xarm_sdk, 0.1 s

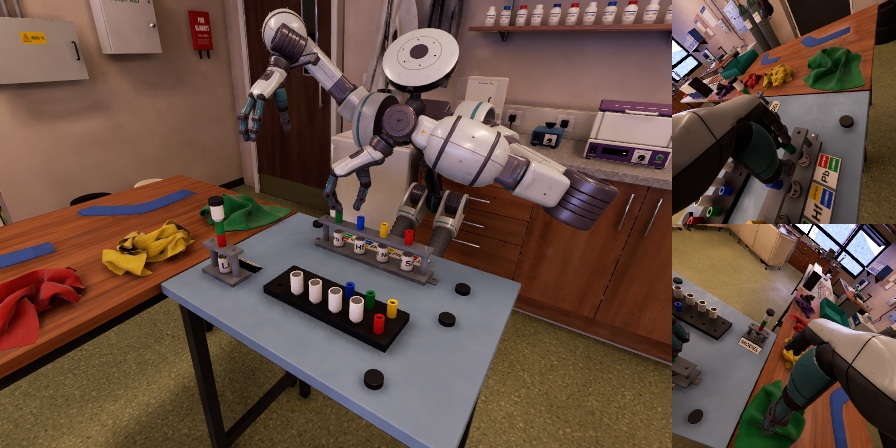R 656 -218 1152, 0 0 -100, 100 0 0, 119, tips 21 -14 152, 30 130 154, 6 130 155. L 637 42 986, 2 -3 -100, -71 71 -3, 29, tips 21 -32 153, 33 -81 154, 9 -82 154. Camera 1387 544 1374, -73 -52 -45, -59 81 1
right.set_servo_cartesian([656.0, -217.9, 1152.4, 179.9, 0.0, 90.0])
right.set_gripper_position(850)
right.move_thumb(21.3, -13.5, 151.9)
right.move_index(30.0, 129.6, 153.6)
right.move_middle(5.7, 130.3, 154.5)
left.set_servo_cartesian([637.5, 42.4, 986.0, -178.3, -0.4, -135.0])
left.set_gripper_position(207)
left.move_thumb(21.4, -32.0, 153.0)
left.move_index(32.8, -80.9, 153.6)
left.move_middle(8.7, -82.0, 153.7)

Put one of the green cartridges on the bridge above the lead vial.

right.set_servo_cartesian([658.4, -218.1, 1151.3, 180.0, 0.0, 90.0])
left.set_servo_cartesian([638.4, 43.4, 983.1, -180.1, -0.4, -135.0])
left.set_gripper_position(245)
left.move_thumb(21.4, -31.6, 153.2)
left.move_index(33.9, -88.3, 155.6)
left.move_middle(8.9, -86.3, 155.9)
